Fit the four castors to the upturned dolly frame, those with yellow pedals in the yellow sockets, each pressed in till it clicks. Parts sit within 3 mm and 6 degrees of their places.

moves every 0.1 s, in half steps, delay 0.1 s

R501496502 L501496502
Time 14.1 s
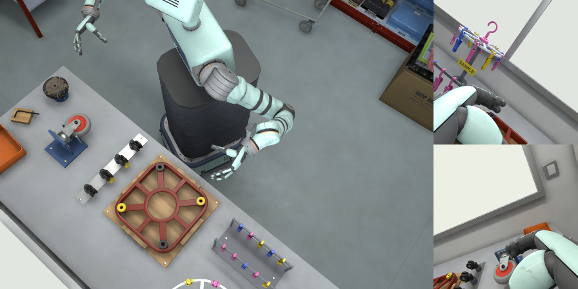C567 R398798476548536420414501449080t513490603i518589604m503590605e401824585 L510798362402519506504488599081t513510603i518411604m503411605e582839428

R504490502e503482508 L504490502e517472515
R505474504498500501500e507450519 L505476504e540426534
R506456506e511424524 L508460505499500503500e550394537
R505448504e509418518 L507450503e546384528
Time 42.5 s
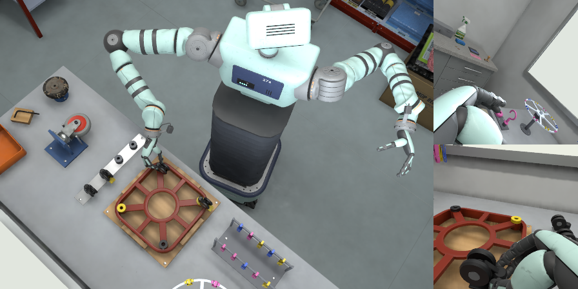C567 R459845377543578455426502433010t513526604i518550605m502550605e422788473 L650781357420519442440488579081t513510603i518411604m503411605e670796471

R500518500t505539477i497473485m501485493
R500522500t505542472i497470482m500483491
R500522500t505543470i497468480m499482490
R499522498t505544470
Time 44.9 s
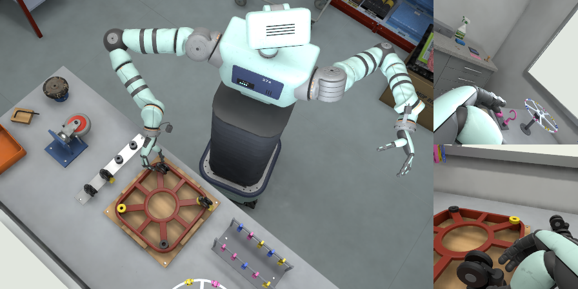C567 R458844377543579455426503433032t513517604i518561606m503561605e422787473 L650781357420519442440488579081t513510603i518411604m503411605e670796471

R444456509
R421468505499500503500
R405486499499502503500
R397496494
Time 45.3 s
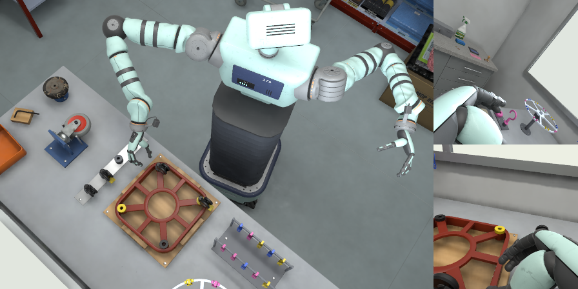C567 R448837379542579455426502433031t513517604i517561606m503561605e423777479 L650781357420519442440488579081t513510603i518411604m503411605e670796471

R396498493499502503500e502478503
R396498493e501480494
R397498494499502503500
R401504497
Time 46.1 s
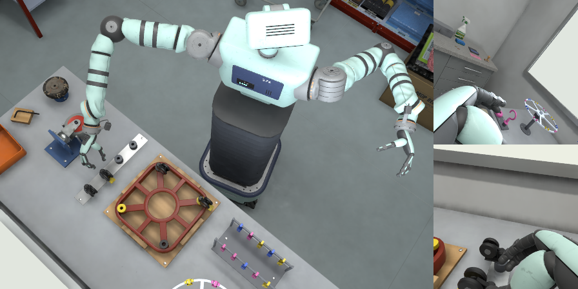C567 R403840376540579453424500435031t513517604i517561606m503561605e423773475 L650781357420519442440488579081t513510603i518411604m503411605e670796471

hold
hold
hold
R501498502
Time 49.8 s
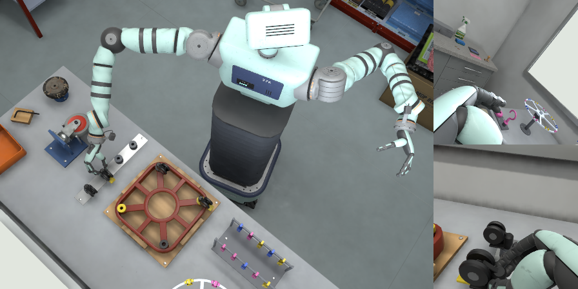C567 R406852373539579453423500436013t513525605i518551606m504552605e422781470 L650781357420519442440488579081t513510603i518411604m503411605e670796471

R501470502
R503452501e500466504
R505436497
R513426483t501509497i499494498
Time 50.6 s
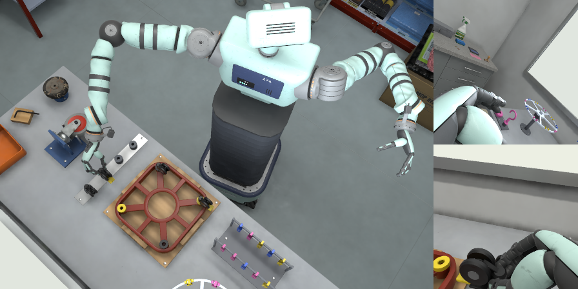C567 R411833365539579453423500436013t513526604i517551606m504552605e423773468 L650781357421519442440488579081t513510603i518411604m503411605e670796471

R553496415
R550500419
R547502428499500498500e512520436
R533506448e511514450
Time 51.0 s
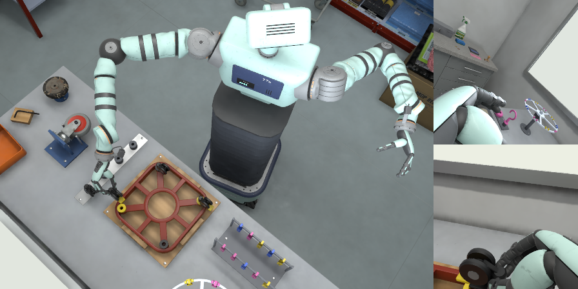C567 R420832348541578452424500435013t513526605i518551605m503551605e423779453 L650781357421519442440488579081t513510603i518411604m503411605e670796471

R520506468497500499500e508514471
R510502486t501508498i499494499m500498499
hold
hold
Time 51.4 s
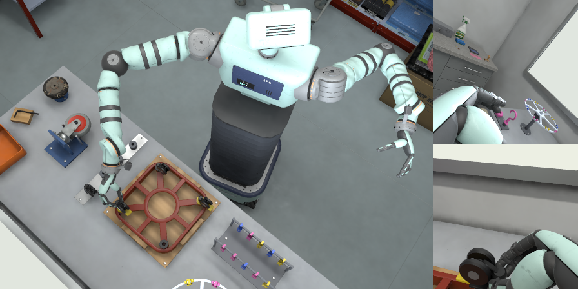C567 R427834337541577452424500435013t513526605i518551605m503551605e425781445 L650781357420519442440488579081t513510603i518411604m503411605e670796471

Ri500494498m500497499
hold
hold
R499502503497498499500
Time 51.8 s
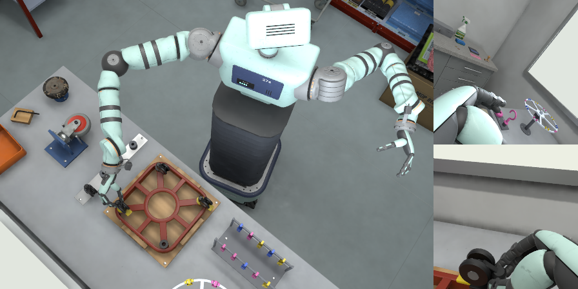C567 R427834337541577451424500435013t513525605i518551606m503551605e425782445 L650781357420519442440488579081t513510603i518411604m503411605e670796471

R498510501494496499500
R500518500493496497500
R500522500493496497500
R500518500
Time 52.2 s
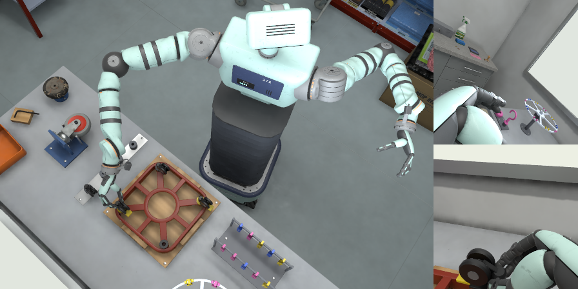C567 R427836337543575450425499434013t513525605i518551606m503551605e425784445 L650781357420519442440488579081t513510603i518411604m503411605e670796471

R501516502
R502514503498500501500
R500512504
R499506503
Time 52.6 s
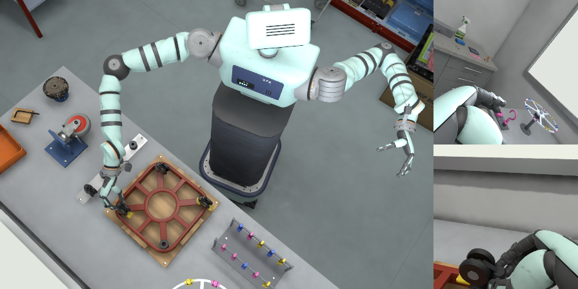C567 R427842337544574449426498433013t513525605i518551606m503551605e425787445 L650781357420519442440488579081t513510603i518411604m503411605e670796471

hold
hold
hold
R501500502t501517494i499488495m501495497
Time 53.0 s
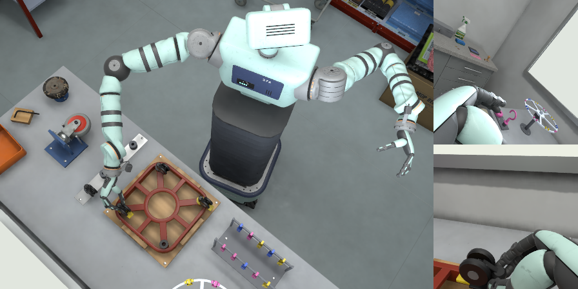C567 R427843337544574449426498433013t513525605i518551606m503551605e426788445 L650781357420519442440488579081t513510603i518411604m503411605e670796471

R501506502t503528487i499481491m501491495
R501508502t504535482i498476488m501488495
R499508503i497477488m500489495
R498510501t505538478i494475486m500487494
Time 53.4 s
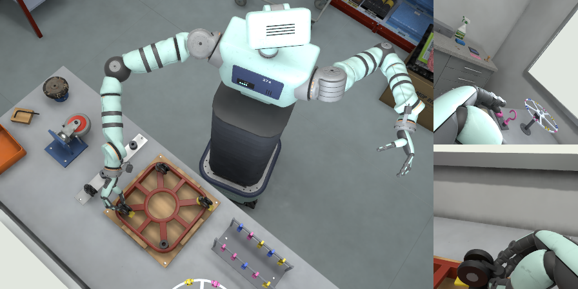C567 R427845337544574449426498433011t514527604i521550605m504551605e426789445 L650781357420519442440488579081t513510603i518411604m503411605e670796471

R500514500t506540476i496473485m500486493
R501516502t506541473i497471483m501485492
R501522502t506544469i497468480m501484491
R500528500
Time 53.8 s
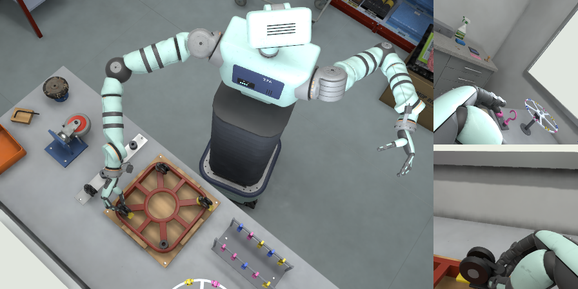C567 R427846337544573448426497433010t515528604i519551605m505551605e426791445 L650781358420519442440488579081t513510603i518411604m503411605e670796471

R500530500i497468480
hold
hold
R497516499
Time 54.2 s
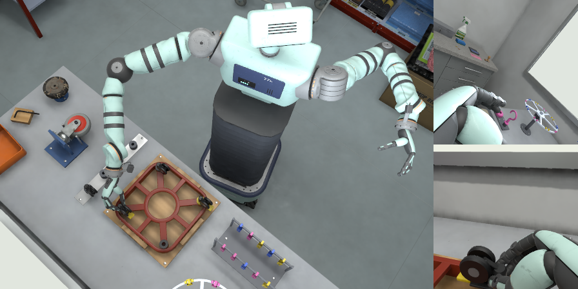C567 R427847337544573447426496433010t515528604i519551605m504551604e426792445 L651782358420518442440488579081t513510603i518411604m503411605e670796471

R497504499
R497496499
R497490499
R498488501
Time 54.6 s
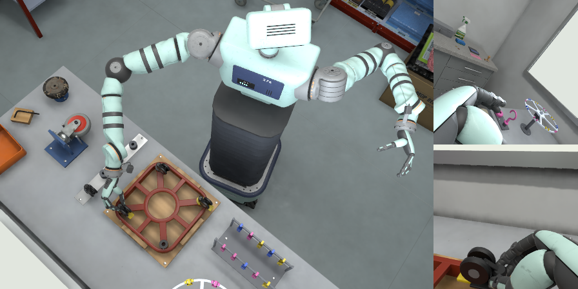C567 R427846337544574449426497433010t514528604i518551605m503551604e426791445 L650782357420519442440488579081t513510603i518411604m503411605e670796471

R498490501
hold
hold
hold
R498498501t503526489i499483493m501491497
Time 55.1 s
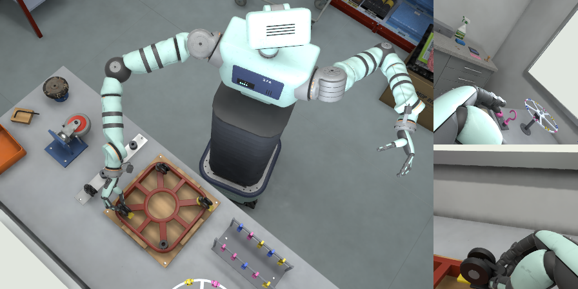C567 R427846337544574449426497433010t514528604i518551605m503551604e426790445 L650781357420519442440488579081t513510603i518411604m503411605e670796471

R498500501t500501500i500499500m500499500
Rt500499500i500501500m500501500
R498496501t500499500i499502500m500502500
Rt500500499i499502500m500503500
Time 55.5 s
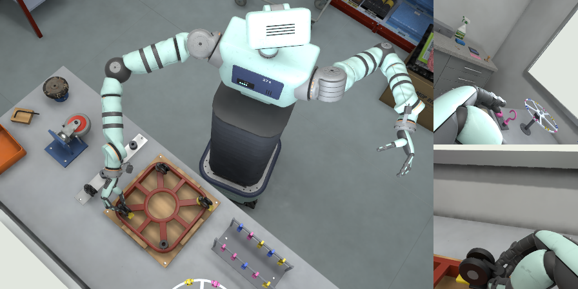C567 R427846337544574449426498433013t514526605i519551606m503551605e426791445 L650781357420519442440488579081t513510603i518411604m503411605e670796471

R499496503t500499499i499503500m500503500
Rt499493499i500508499m500509500
Rt499491500i500507500
Rt499494501m500505501
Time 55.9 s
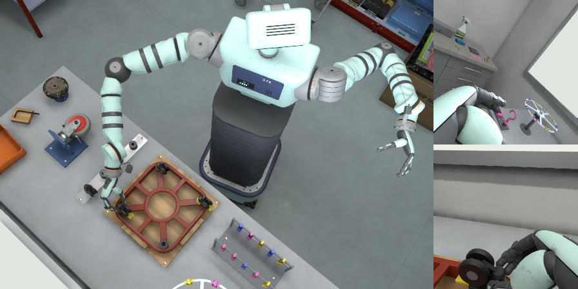C567 R427846337544574449426498433021t514522604i518556606m503556605e426790445 L650781357420519442440488579081t513510603i518411604m503411605e670796471

Rt500498500
R498490504t500501500
R495476508
R480464517e493460511
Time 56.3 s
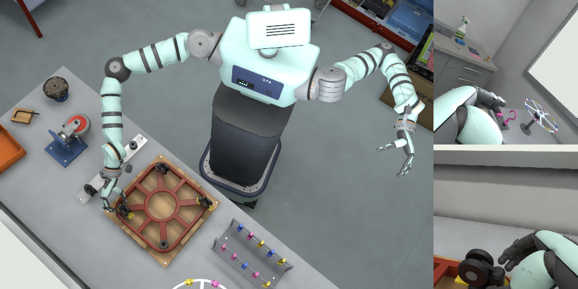C567 R426845337544574449426498433031t513517604i518561606m503561606e426790445 L650781357420519442440488579081t513510603i518411604m503411605e670796471

R459456528503500501500e492442517
R440462540503502501500
R425480550503502501500
R417492552504502502500
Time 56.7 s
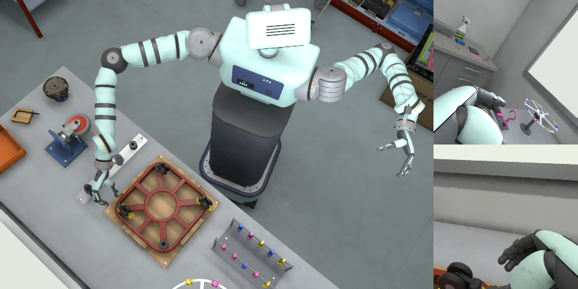C567 R418838343543574449425498434031t513517604i518561606m503561606e424780449 L650781357420519442440488579081t513510603i518411604m503411605e670796471

R414496552504502502500
R416502551503502501500
R421508550503502501500
R436510541
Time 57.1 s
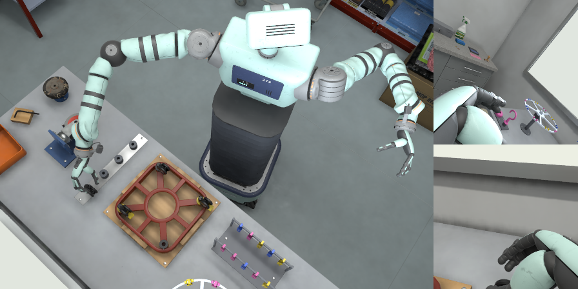C567 R401837353542576450424499435031t513517604i518561606m503561606e423783457 L650781357420519442440488579081t513510603i518411604m503411605e670796471

R458512527
R476508515
hold
hold
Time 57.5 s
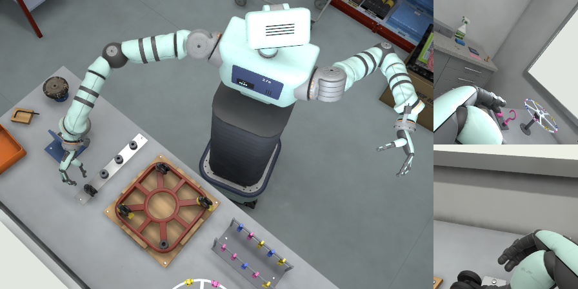C567 R388841361541577451424500435031t513517604i518561606m503561606e423789459 L650781357420519442440488579081t513510603i518411604m503411605e670796471

R503496501
hold
R504502500
R507514496
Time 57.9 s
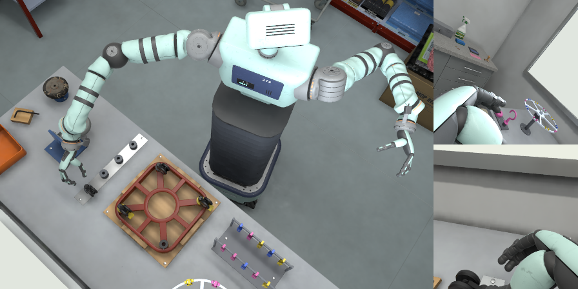C567 R388841361541577451424499435031t513517604i518561606m503561606e423789459 L650781357420519442440488579081t513510603i518411604m503411605e670796471

R514528491500502500500
R520540487
R519540488
R514532491
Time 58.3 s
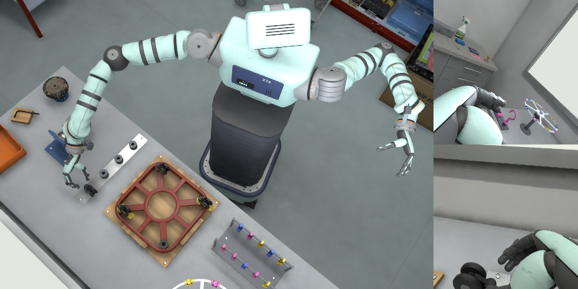C567 R391847359541577451423499436031t513517604i518561606m503561606e423792457 L650781357420519442440488579081t513510603i518411604m503411605e670796471

R508518495
hold
R503498501
Rt500502500i500496499m500496499
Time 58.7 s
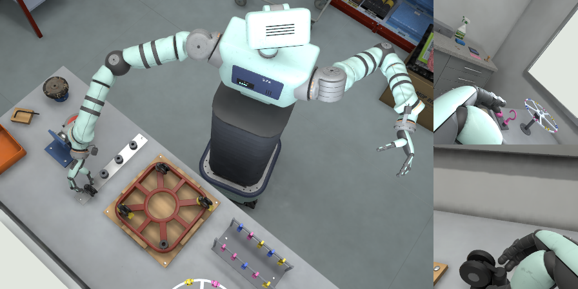C567 R393852357541577451423500436031t513517604i518561606m503561606e424795456 L650781357420519442440488579081t513510603i518411604m503411605e670796471

R501496502t500505500i500493499m500494499
Ri500494500m500494500
Rt500504500i500496500m500495500
Rt500503500i500496500m500495500
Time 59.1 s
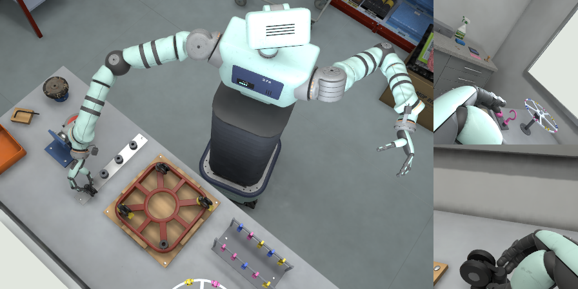C567 R393852357541577451423499436022t513521604i518555605m503556605e424795456 L650781357420519442440488579081t513510603i518411604m503411605e670796471

Rt500503500i500495500m500495500
Rt500504500i500495500m500495500
Rt500504500m500501500
Rt500502499i499498499m500499499
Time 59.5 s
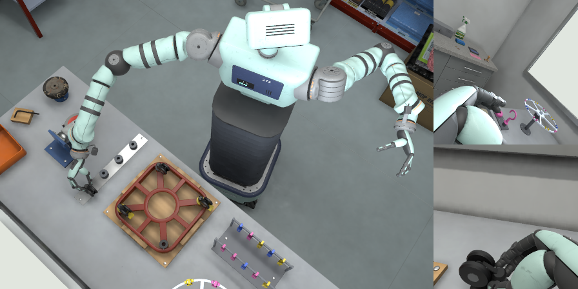C567 R393852357541577451423499436016t513523604i518552606m503552606e424795456 L650781357420519442440488579081t513510603i518411604m503411605e670796471

Rt500505498i499496498m500497498
Rt501509497i499493497m500495498
Rt501507498i500495498m500496499
hold
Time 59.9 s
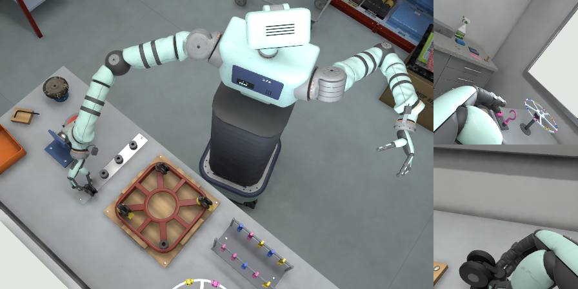C567 R393852357541577451423499436014t512524604i518551605m503551605e424795456 L650781357420519442440488579081t513510603i518411604m503411605e670796471

hold
R501484502
R501470502
R503448501
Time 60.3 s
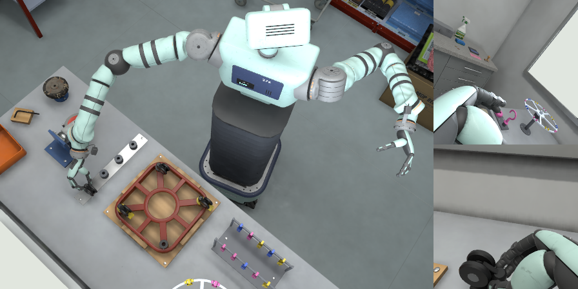C567 R393851357541577451423499436013t513524604i518550605m503551605e424795456 L650781357420519442440488579081t513510603i518411604m503411605e670796471

R504432500e493446507
R513418494t501508498i499495499e494436506
R524414485t501509498i499494499e499440506
R545426469t501510497i500493498
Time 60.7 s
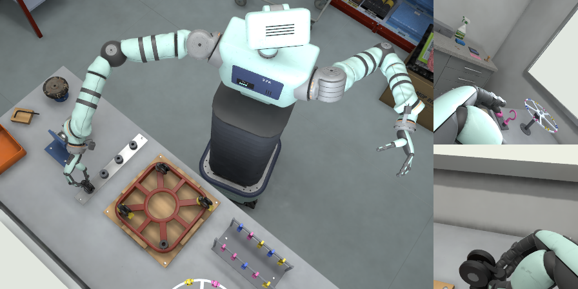C567 R395836356541577450423499436013t513524604i518550605m503551605e423784458 L650781357421519442440488579081t513510603i518411604m503411605e670796471

R563444458t501510498
R575466450
R581484444499500498500i499494498m501496499
R584492442t500507499i499496499m501497499
